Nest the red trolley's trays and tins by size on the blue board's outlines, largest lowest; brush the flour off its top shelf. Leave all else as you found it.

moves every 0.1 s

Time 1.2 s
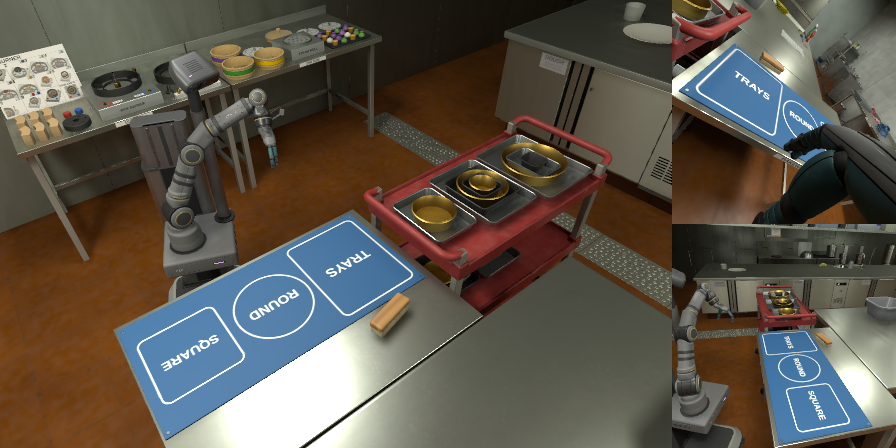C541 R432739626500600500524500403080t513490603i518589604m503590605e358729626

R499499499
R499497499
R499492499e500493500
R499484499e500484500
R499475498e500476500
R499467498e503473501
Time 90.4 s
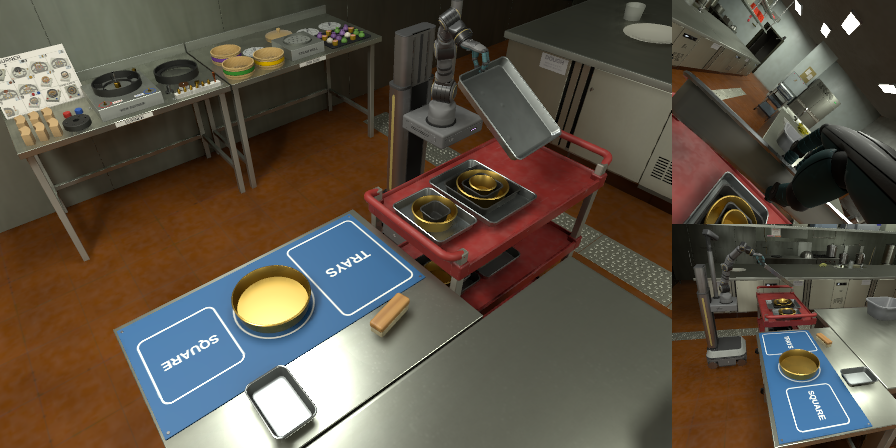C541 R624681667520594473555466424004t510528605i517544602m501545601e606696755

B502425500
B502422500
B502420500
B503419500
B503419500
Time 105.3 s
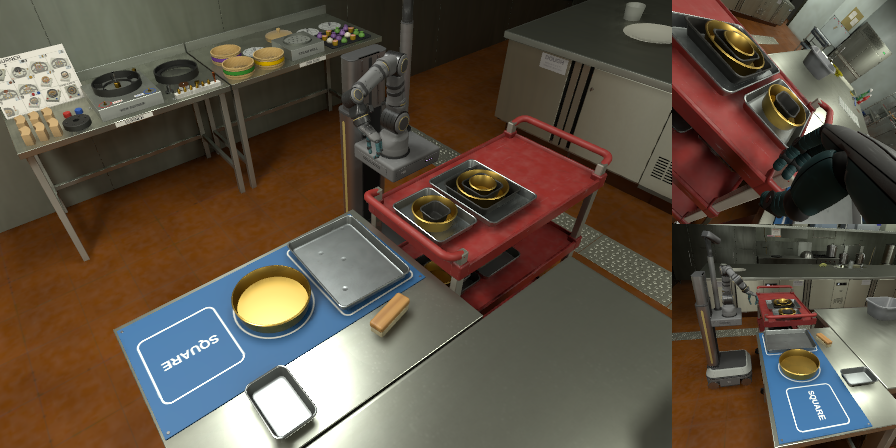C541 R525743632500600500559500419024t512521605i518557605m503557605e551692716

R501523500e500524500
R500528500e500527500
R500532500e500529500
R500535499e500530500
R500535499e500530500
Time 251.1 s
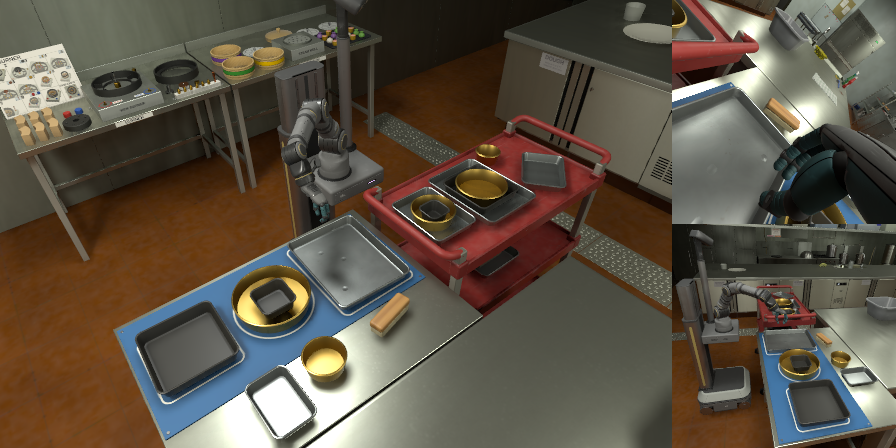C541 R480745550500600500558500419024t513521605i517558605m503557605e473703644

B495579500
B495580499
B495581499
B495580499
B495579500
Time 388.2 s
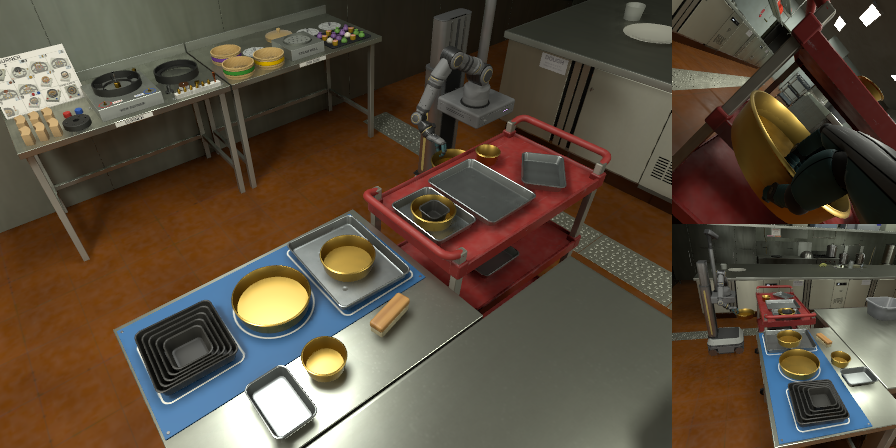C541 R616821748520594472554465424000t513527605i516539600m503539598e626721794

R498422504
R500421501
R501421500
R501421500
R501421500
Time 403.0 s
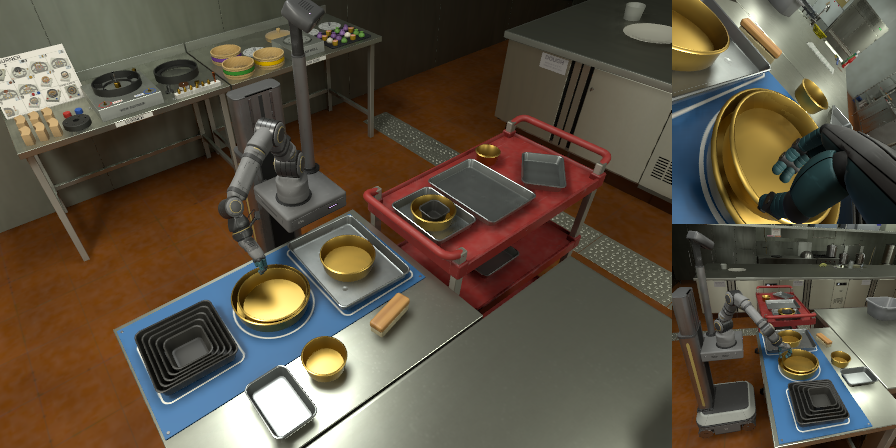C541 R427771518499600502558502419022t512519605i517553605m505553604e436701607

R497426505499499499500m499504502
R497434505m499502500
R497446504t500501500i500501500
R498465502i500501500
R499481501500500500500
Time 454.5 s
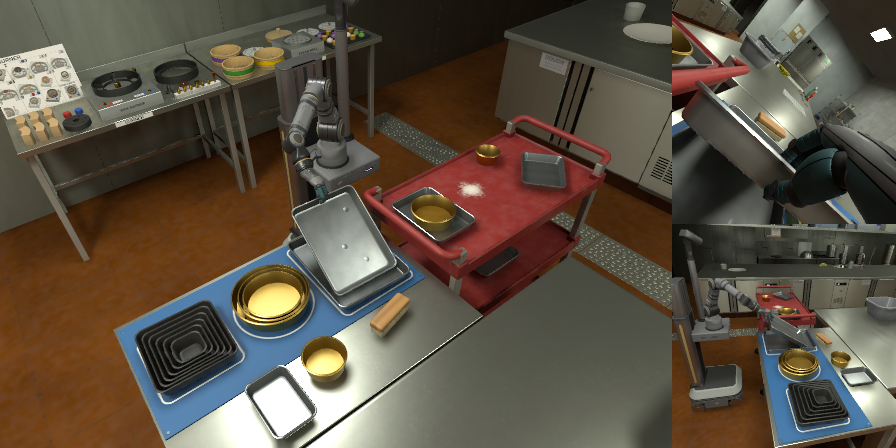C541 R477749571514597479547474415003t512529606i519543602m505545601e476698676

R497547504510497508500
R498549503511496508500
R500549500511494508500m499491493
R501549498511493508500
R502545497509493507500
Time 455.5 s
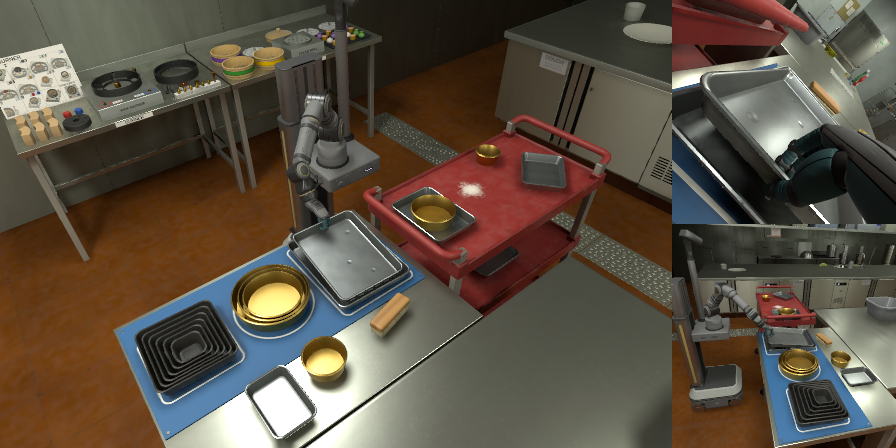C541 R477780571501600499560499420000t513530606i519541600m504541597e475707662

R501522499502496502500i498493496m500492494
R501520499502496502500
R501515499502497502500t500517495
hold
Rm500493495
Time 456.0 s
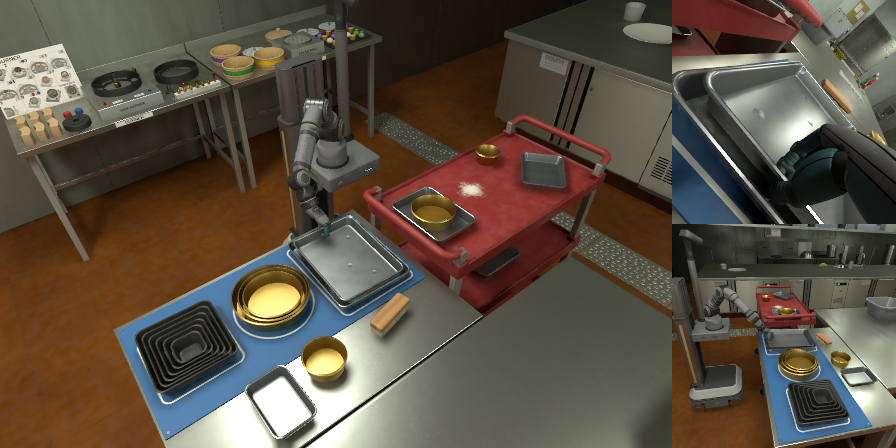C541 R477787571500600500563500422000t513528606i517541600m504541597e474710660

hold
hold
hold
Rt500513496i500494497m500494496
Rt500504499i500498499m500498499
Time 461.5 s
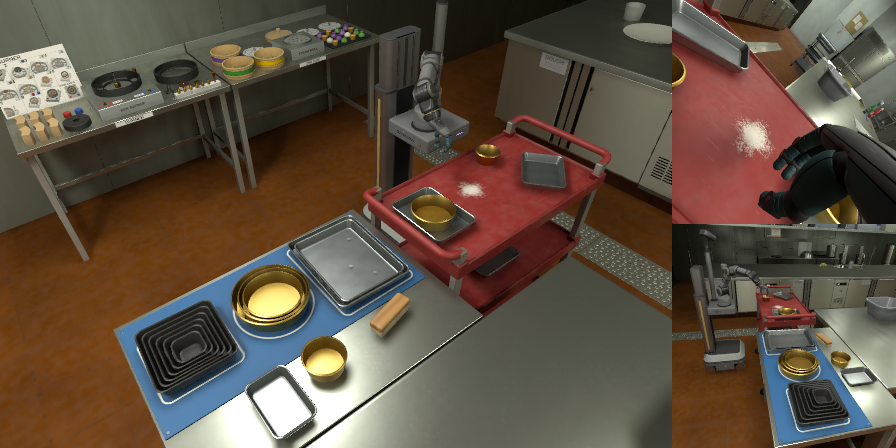C541 R591746642500600500559500419025t513520604i518558606m504557605e592702737

B504546500
B503538501
B503531501
B502524500
B502517499
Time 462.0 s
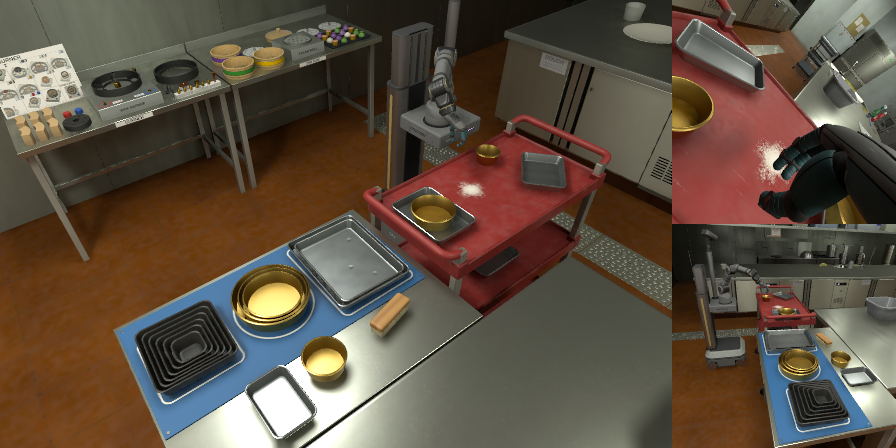C541 R607746652500600500559500419025t513520604i518558606m504557605e608702747

hold
hold
hold
hold
hold
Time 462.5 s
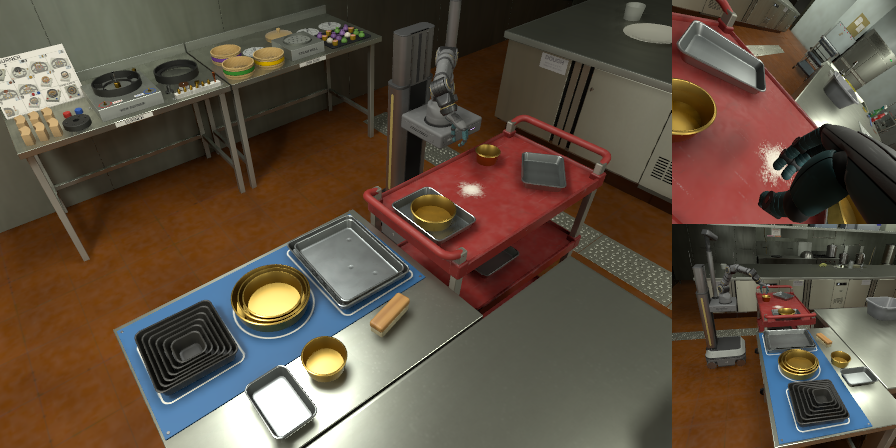C541 R608746653500600500558500419025t513520604i518558606m504557605e609702748

R494501509
R486503519
R474506534
R465509545
R459512553
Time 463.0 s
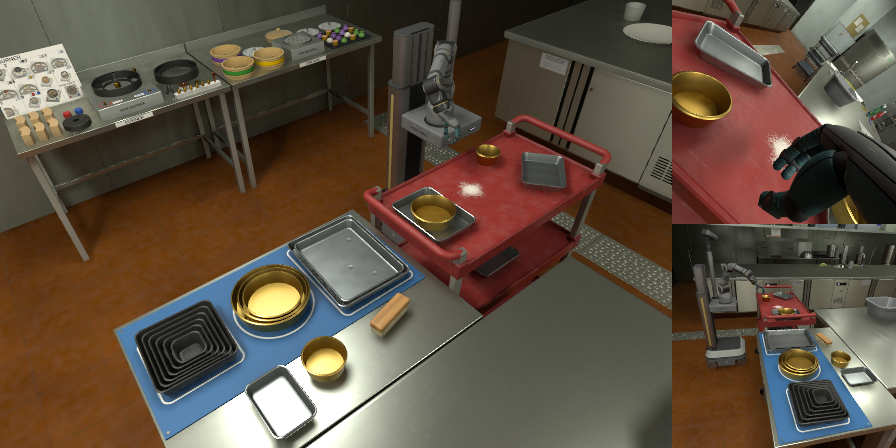C541 R601748662500600499558499419025t513520604i518558606m504557605e609698754

R458517555
R462530550500500499500
R469545541499500499500
R480559527498500498500
R489568516497500498500
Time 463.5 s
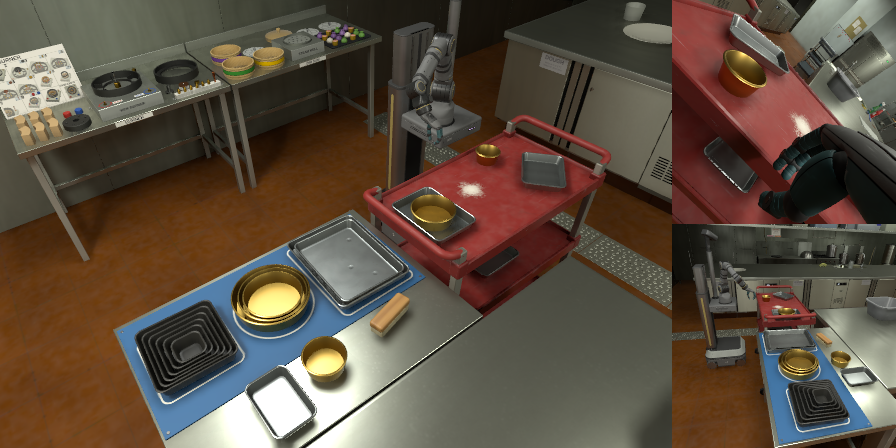C541 R589761679502600498559497419025t513520604i518558606m504557605e608694765

R495573507497500497500
R498576503497500497500
R499576501497500497500
R500577501496500498500
R501576500496500498500
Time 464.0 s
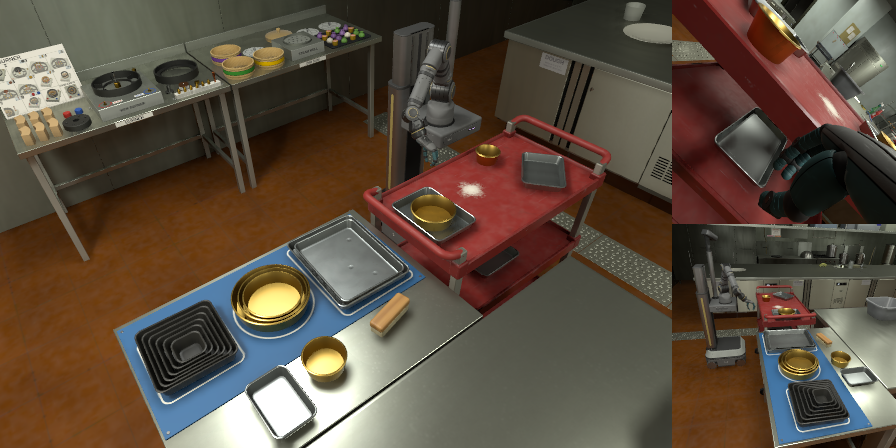C541 R588789680505600493559491419025t513520604i518558606m504557605e602698757

R502576498496500498500
R506574493496500497500
R510572488
R516567481497500498500
R520562474497500498500
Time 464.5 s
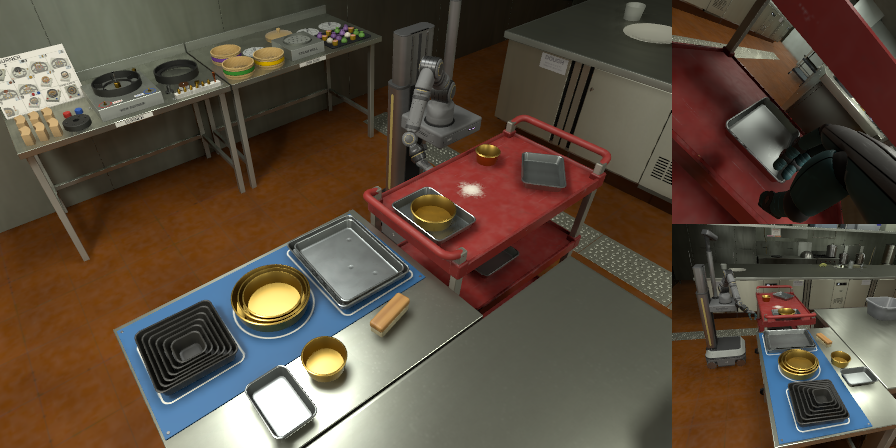C541 R591816676509599489558486420025t513520604i518558606m504557605e593710744

R526555468497500498500
R529549463497500498500
R532545459497500499500
R534541457497500499500
R535538456
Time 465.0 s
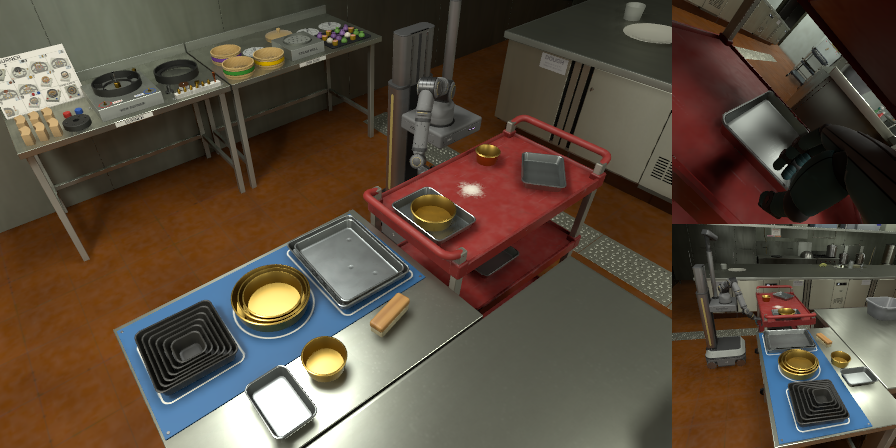C541 R601834662511598486558482421025t513520604i518558606m504557605e590727732

R534533456498500499500
R532526460
R527519465
R520511476
hold
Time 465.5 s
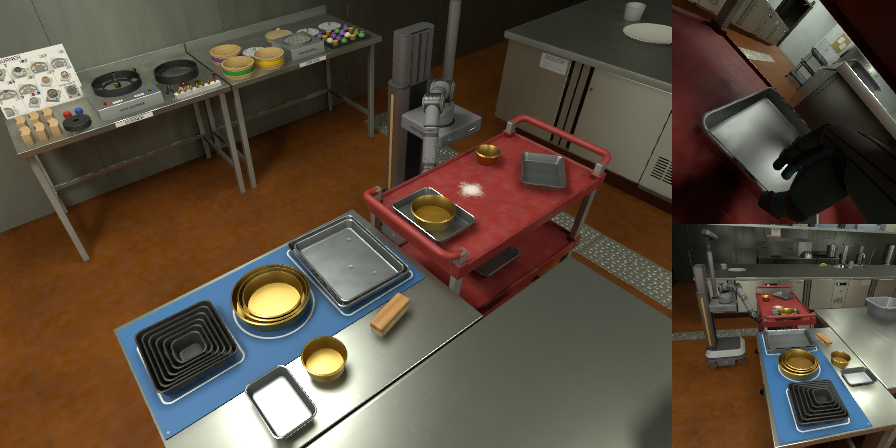C541 R611843648511598485558481421025t513520604i518558606m504557605e595742724

hold
hold
hold
hold
R503506495
R506513492501501501500
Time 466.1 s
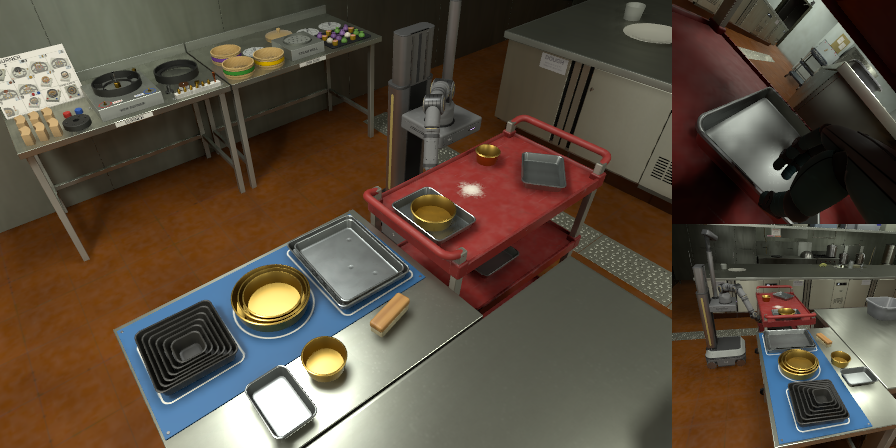C541 R612844647511598484558481421025t513520604i518558606m504557605e596743723

R506521491503501502500
R505524493503501502500
R504524495504500503500
R503523496504500503500
R504521495504500503500
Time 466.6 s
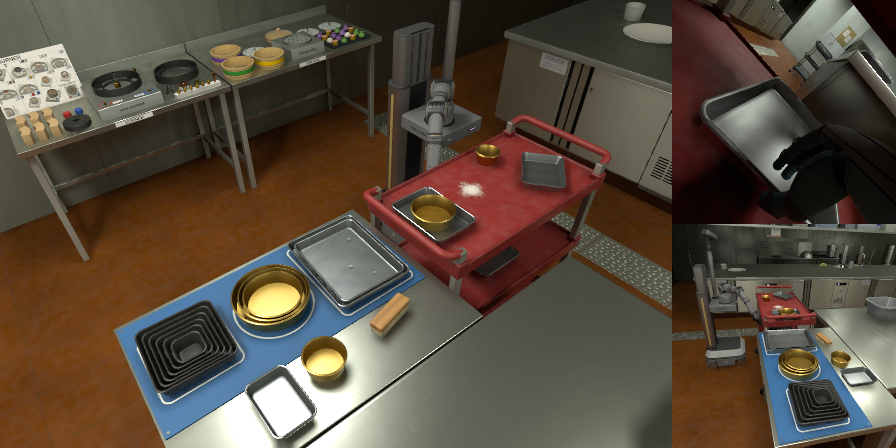C541 R614852645509599488558485420025t513520604i518558606m504557605e600751721

R504519495503500503500
R503514496
R502508498501500502500
hold
hold
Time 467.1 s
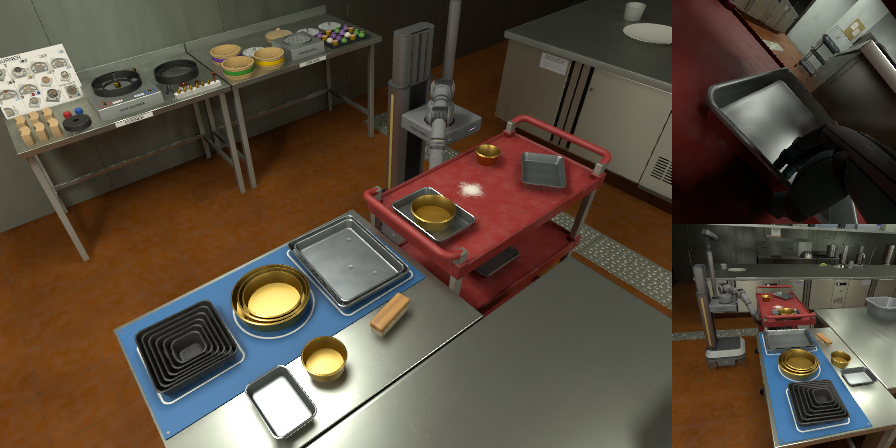C541 R615857643506599491558489420025t513520604i518558606m504557605e603757720

hold
hold
Rt500512500i500493500m500492500
Rt501513500i500486496m500486494
Rt501514499i500486496
Rt501509499i499486495m500487493
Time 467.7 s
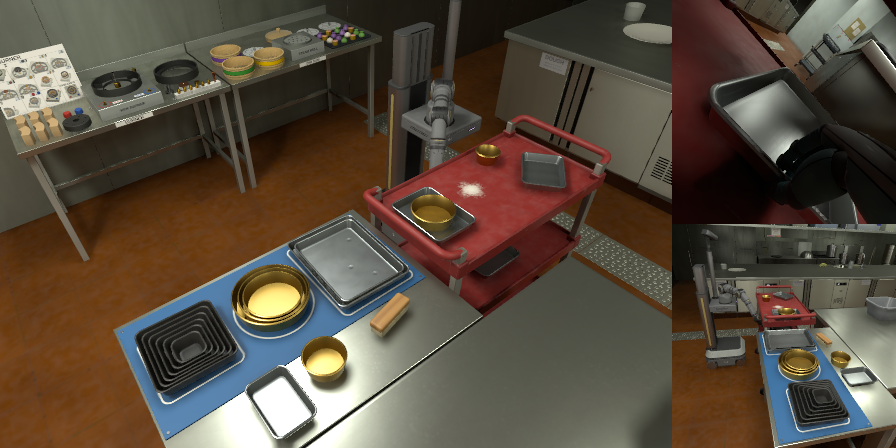C541 R615857643506599491558489420001t514532604i518545603m504545600e603757720

Rt501511497i499488494m501489493
Rt501514496i499487493m501488492
Rt501519493i499487492
Rt501523491m502490492
Ri501488492
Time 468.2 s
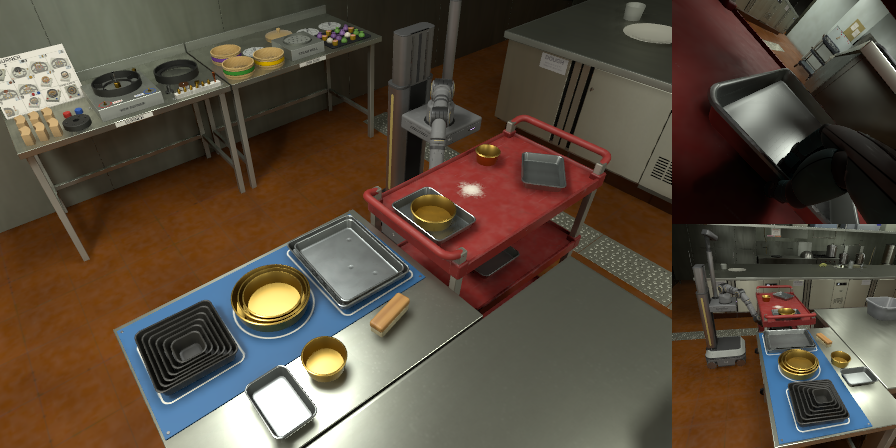C541 R615857643506599491559489420000t514531605i516541601m504542599e602757720

R500500500
Rt500523491
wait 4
R500499501
hold
hold
hold
R500492501498500498500
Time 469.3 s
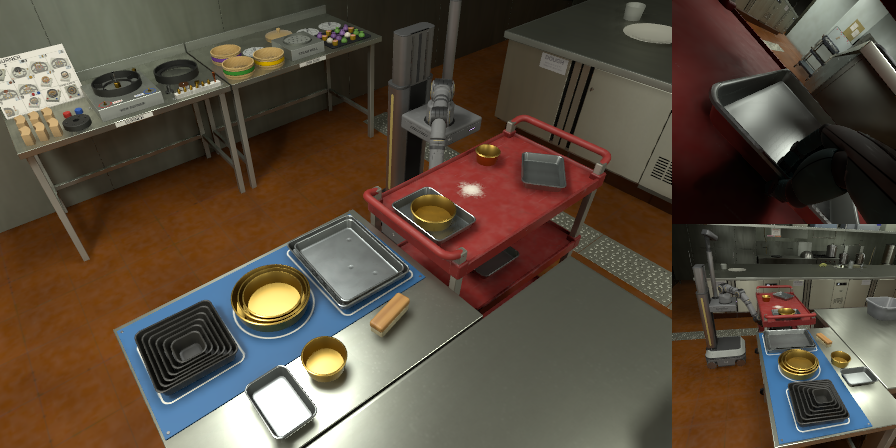C541 R615857643506599491558489420000t513532605i517542601m504542598e602757720

R499484501495500496500
R498471502491500493500
R497460504488500490500
R493449510487500489500
R487441517487500490500
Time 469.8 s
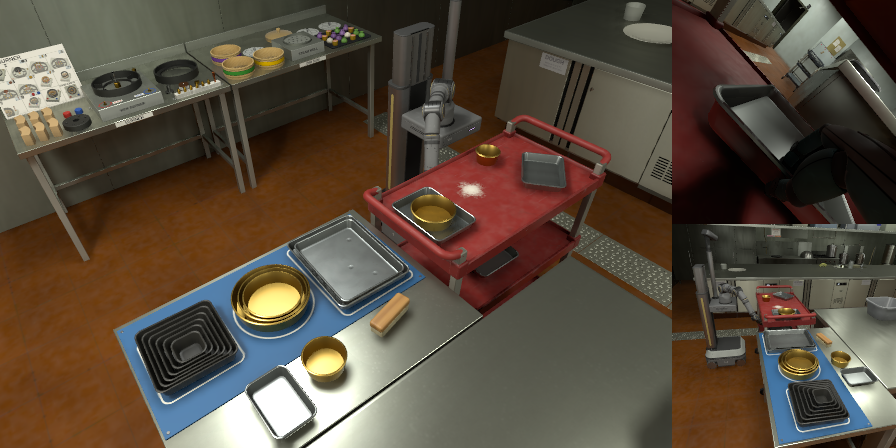C541 R614847644514597480557475422000t513531605i517542601m504542598e595749723

R483437523489500491500
R480438526490500493500
R482447524492500494500
R486457520494500495500
R491472513
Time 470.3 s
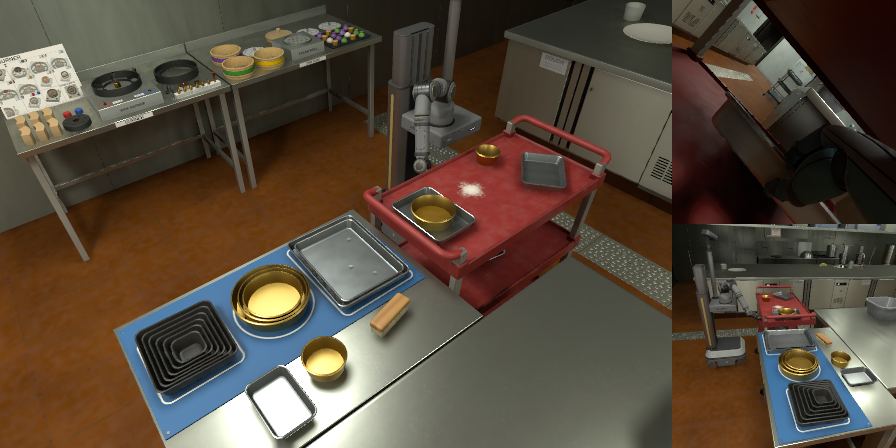C541 R608826652522592469554462425000t514531605i517545602m504544600e586731732

hold
hold
hold
Ri500489494
R500499500498500499500
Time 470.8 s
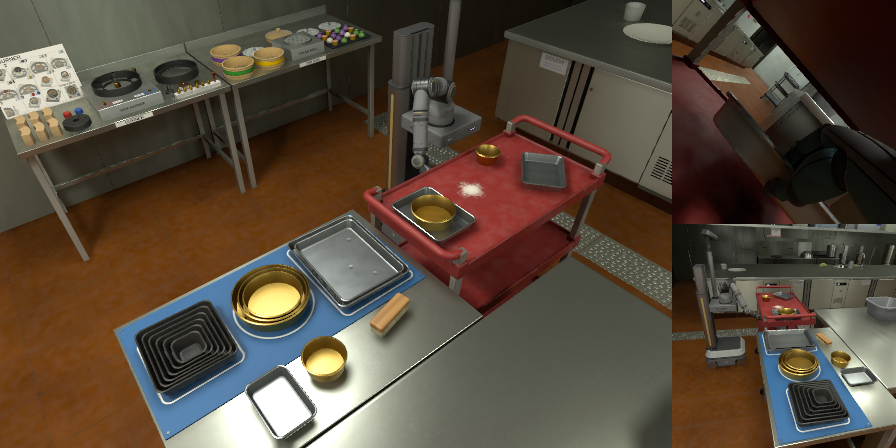C541 R607823654524592468554460426000t514532605i517545602m504544600e585728734

hold
hold
hold
R495491506
R489484514
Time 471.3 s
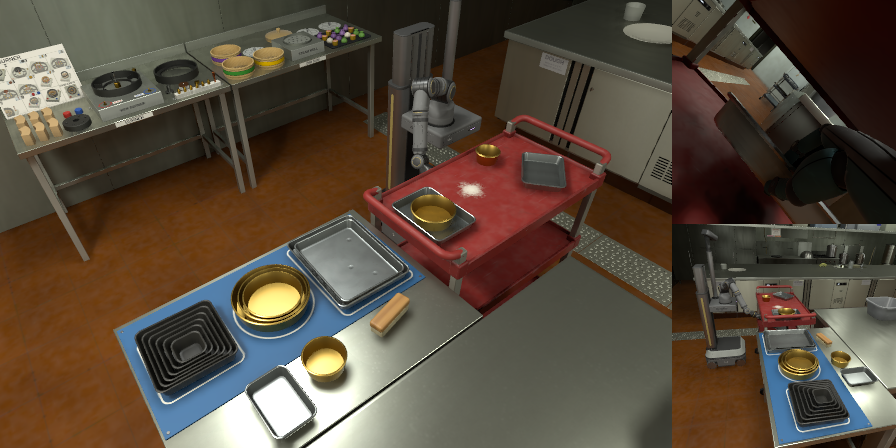C541 R607823654524591467553459426000t514532605i517546602m504544600e585728734

R477481529
R467485543500500500500
R459490554
R455493559501500501500
R453494561
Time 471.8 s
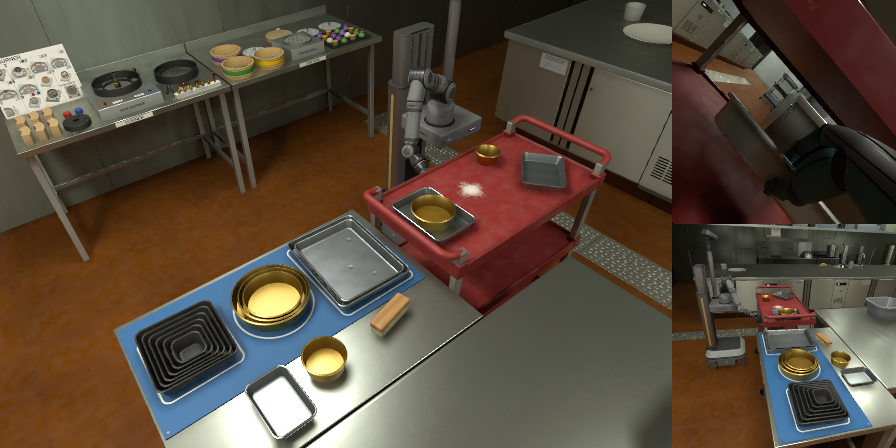C541 R596817669523592467553460426000t514532605i517546602m504544600e582719743

R452494562
R452495562501499500500
R452495562501499500500
R453495562
R453495563501500501500
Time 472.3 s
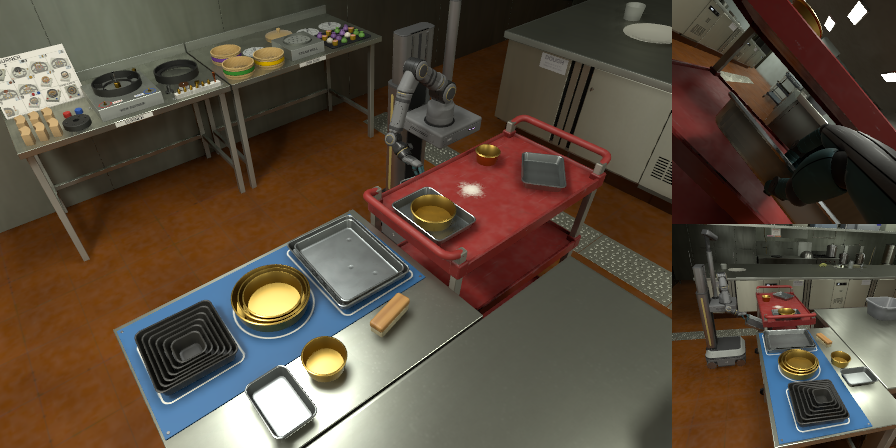C541 R581816690522592469554461425000t514532605i517546602m504544600e577714753

R452495563501500501500
R452495563501500501500
R452494562501500501500
R454490560
R460476552501500500500
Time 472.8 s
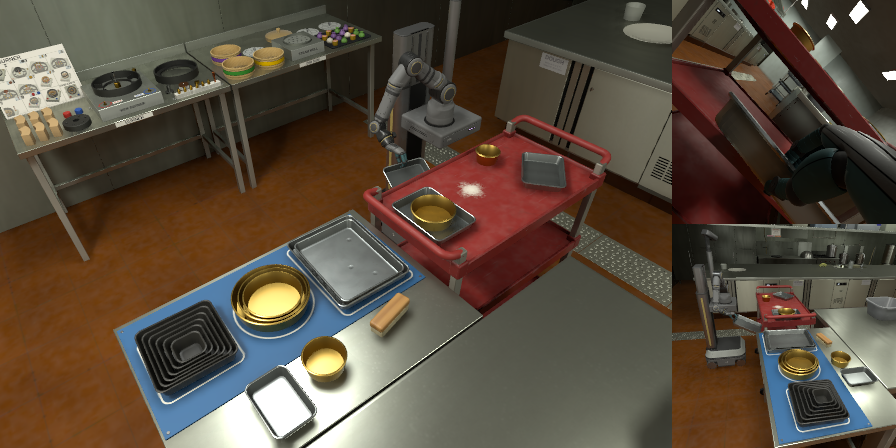C541 R562814716521593470555464424000t514532605i517546602m504544600e573712761

R469459542501500500500
R480442527
R489431515
R496425506
R499422501
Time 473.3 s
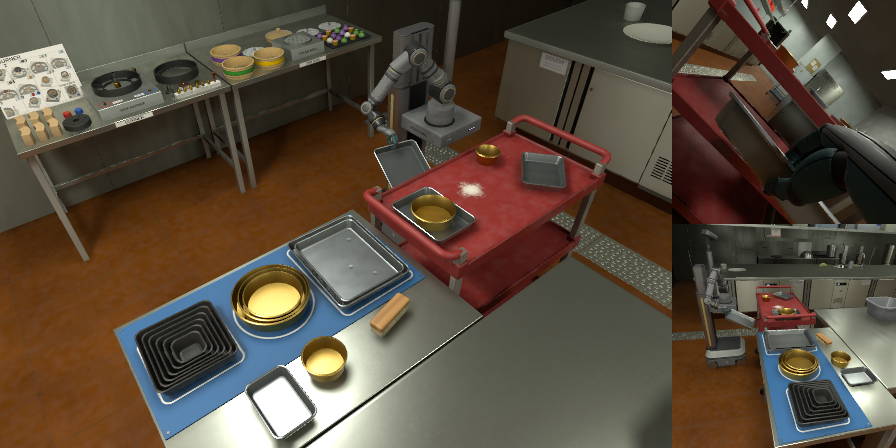C541 R554794727520594472555465424000t514532605i517546603m504544600e581703769

R500421500
R501420500
R501420500
R501420499
R501421500
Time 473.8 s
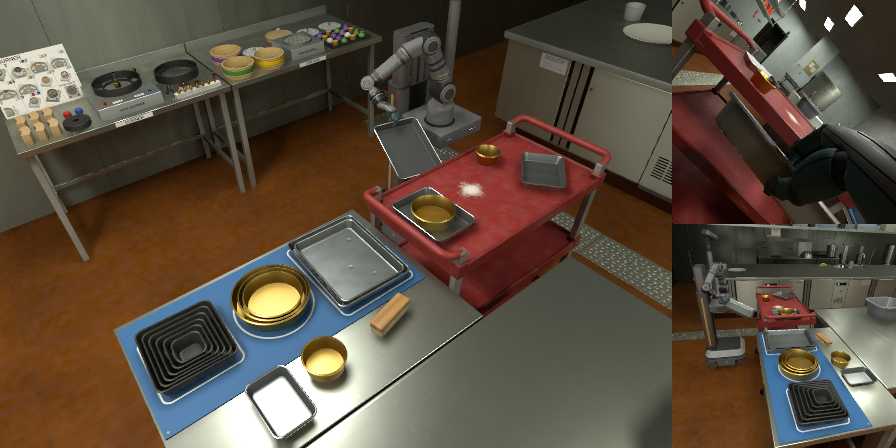C541 R554765727520594472555466424000t514532605i517546603m504544600e595695775

R501421500
R501421500
R501421499
R501421499
R501421499
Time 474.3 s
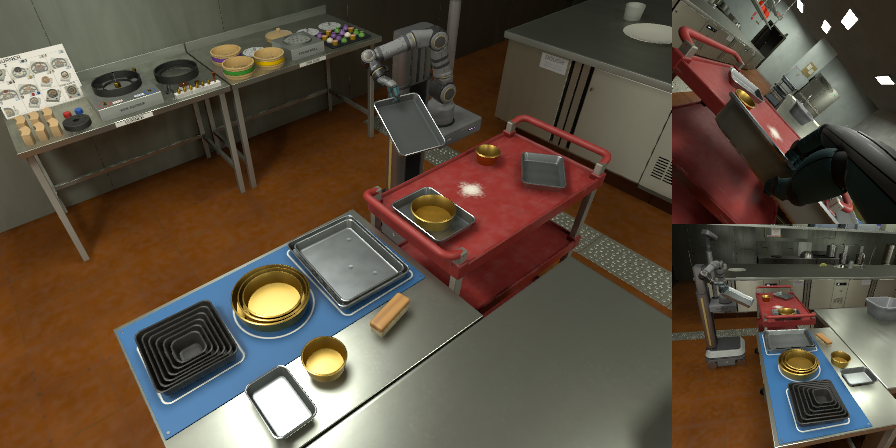C541 R554736728520594472555466424000t514532605i517546603m504544600e602692779

R500422500
R501424500
R501434500
R501446500
R501465499
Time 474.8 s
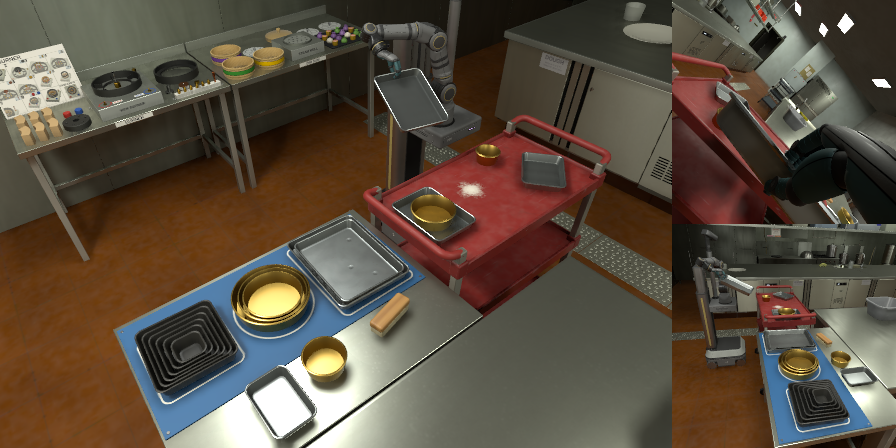C541 R554709728520594472555466424000t514532605i517546603m504544600e601693778

R501480499
R501492499
hold
hold
hold
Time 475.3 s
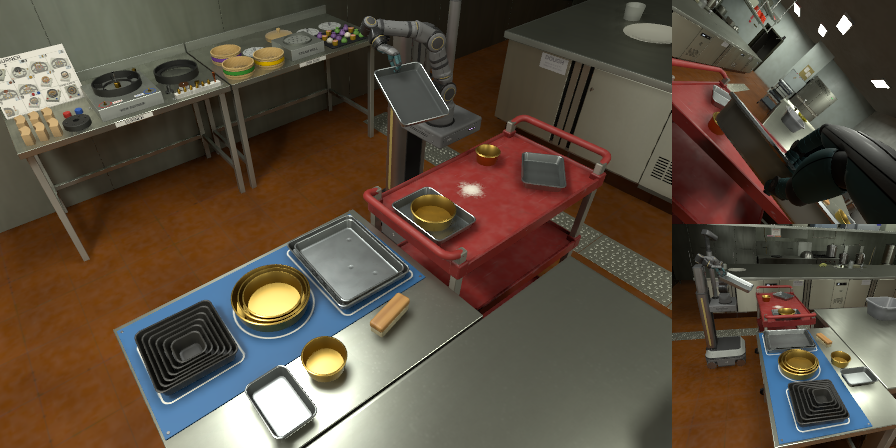C541 R554705728520594472555465424000t514532605i517546603m504544600e600693778

B500498500
B501494500
B501486500
B502478500
B503469500
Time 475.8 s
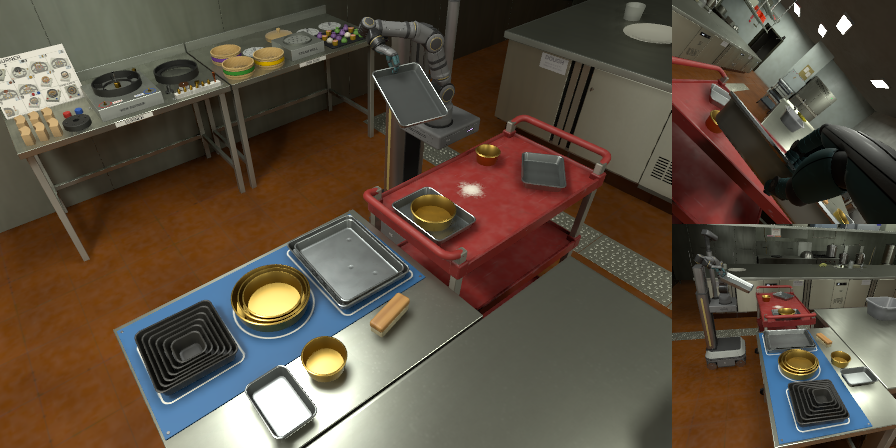C541 R551705725520594472555465424000t514532605i517546603m504544600e596693775

B504462500
B504455500
B505449500
B505443500
B506438500
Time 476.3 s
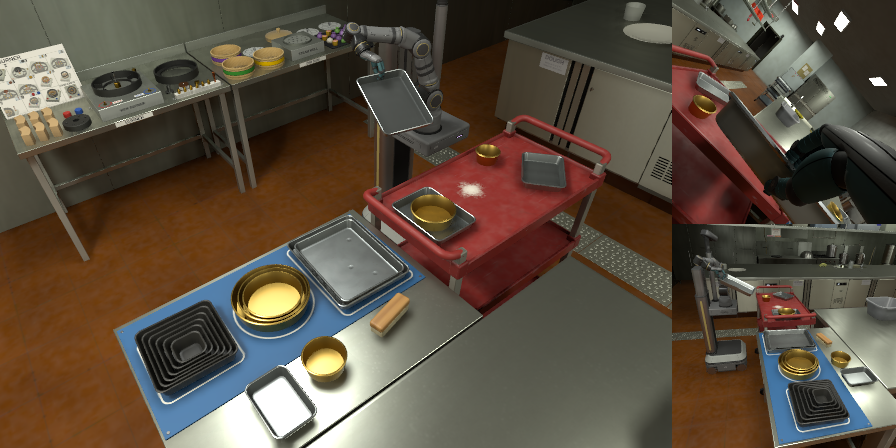C541 R536705712520594472555465424000t514532605i517546603m504544600e579693759

B506433500
B507429500
B507425501
B507423501
B507422500
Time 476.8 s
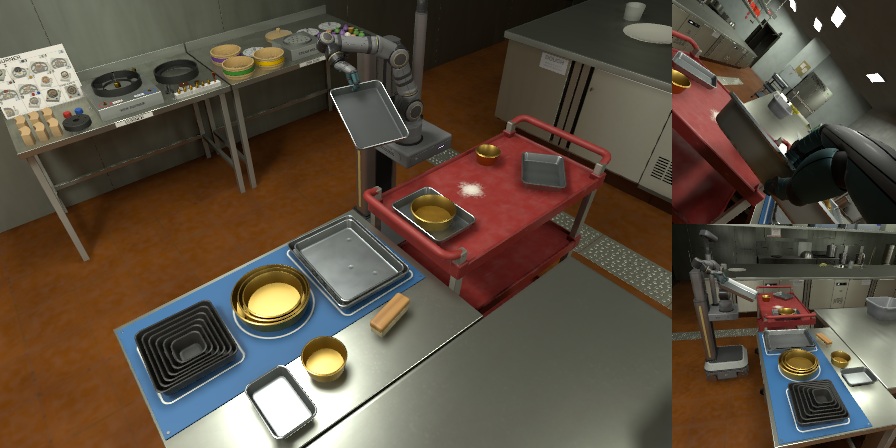C541 R507705686520594472555465424000t514532605i517546603m504544600e552693736

B508421500
B508421500
B508422500
B507424500
R501499500 B507426500
